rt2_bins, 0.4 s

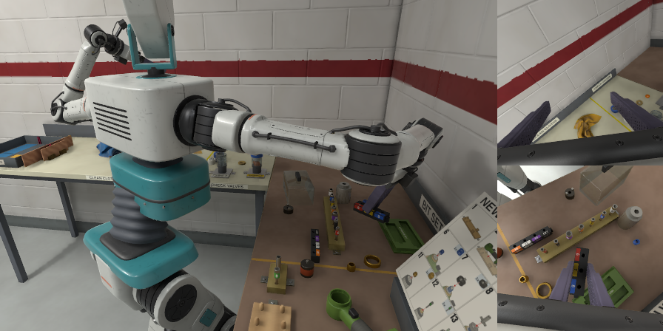R 427 -462 112, 6 38 -92, 99 -16 0, 27. L 358 482 467, 88 15 -45, 4 -97 -24, 128. Base. Camera -379 -713 564, 69 62 -38, 66 -75 -2

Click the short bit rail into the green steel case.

0 153 104 121 128 126 68 255 128 128 128 128 128 128 0 128 128 128
